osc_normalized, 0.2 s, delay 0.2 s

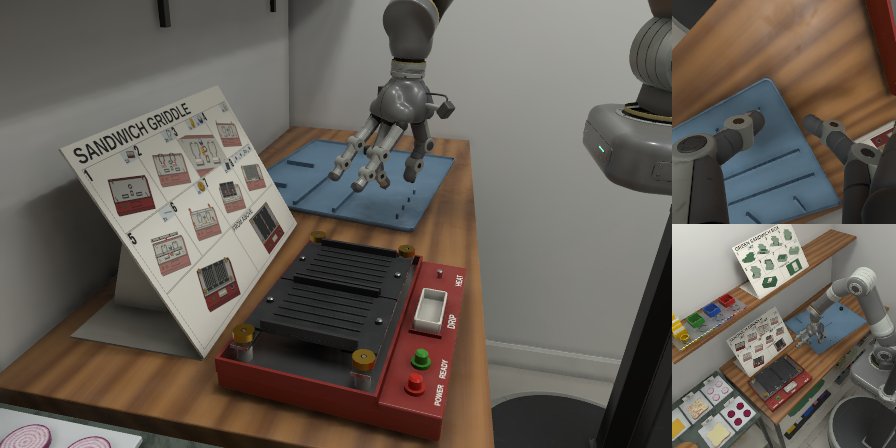R 494 58 981, 2 2 -100, 62 78 2, 42, tips 0 -34 176, 30 123 158, 0 31 178, -30 125 157. Base. Camera 403 980 1301, 20 -89 -42, -97 -23 3

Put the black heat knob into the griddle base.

[0.093, -0.324, 0.003, -0.006, -0.004, -0.146, 0.44, 0.000, 0.000, 0.000, 0.000, 0.000, 0.000, 0.000, 0.000, 0.000, 0.000, 0.000, 0.000, 0.000, 0.000, 0.000]
